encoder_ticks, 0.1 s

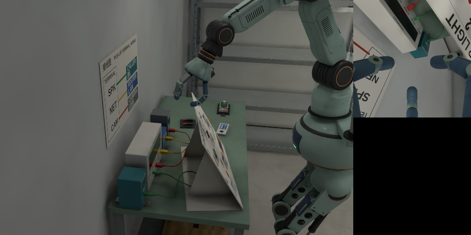R joints -31 19 95 -6 30 -87, 535 311 335, 44 25 -86, -50 86 0, 59, tips 0 -37 139, 33 19 140, -32 19 140. Torso joints 297. Base. Camera 375 1387 797, 15 -89 -44, -99 -17 1
1701,2263,3132,1981,2392,1064,59,0,-37,139,33,19,140,-32,19,140,297,0,0,2048

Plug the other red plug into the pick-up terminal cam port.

1683,2174,3214,1945,2370,1139,60,0,-38,140,32,19,140,-33,19,140,297,0,0,2048
